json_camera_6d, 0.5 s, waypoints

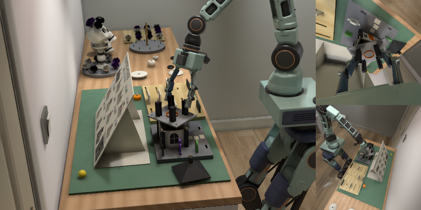R 75 -20 1737, -24 96 13, 74 27 -62, 85. Base. Camera 918, -4 -90 -43
{"arm": {"position": [0.075, -0.020, 1.737], "rotation": [0.634, 0.054, 0.772, 0.736, 0.265, -0.623], "gripper": 0.085}, "base": [0.000, 0.000, 0.000]}

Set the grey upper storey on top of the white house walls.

{"arm": {"position": [0.084, -0.015, 1.726], "rotation": [0.836, 0.164, 0.524, 0.441, 0.368, -0.819], "gripper": 0.074}, "base": [0.000, 0.000, 0.000]}
